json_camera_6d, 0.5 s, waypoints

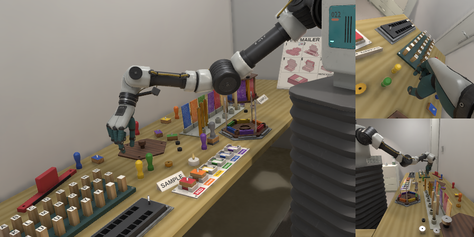R -168 94 1209, 11 94 32, -45 33 -83, 22, tips 15 21 124, 15 72 125, 6 43 75, -10 41 66, -21 39 59. Base. Camera 546, -10 -94 -32
{"arm": {"position": [-0.168, 0.094, 1.209], "rotation": [0.888, 0.053, -0.456, -0.446, 0.332, -0.831], "gripper": 0.022, "thumb": [0.015, 0.021, 0.124], "index": [0.015, 0.072, 0.125], "middle": [0.006, 0.043, 0.075], "ring": [-0.010, 0.041, 0.066], "little": [-0.021, 0.039, 0.059]}, "base": [0.000, 0.000, 0.000]}

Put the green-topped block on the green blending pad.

{"arm": {"position": [-0.177, 0.069, 1.288], "rotation": [0.945, 0.006, -0.326, -0.310, 0.332, -0.891], "gripper": 0.021, "thumb": [0.015, 0.022, 0.125], "index": [0.014, 0.072, 0.126], "middle": [0.006, 0.044, 0.074], "ring": [-0.010, 0.041, 0.066], "little": [-0.021, 0.039, 0.059]}, "base": [0.000, 0.000, 0.000]}
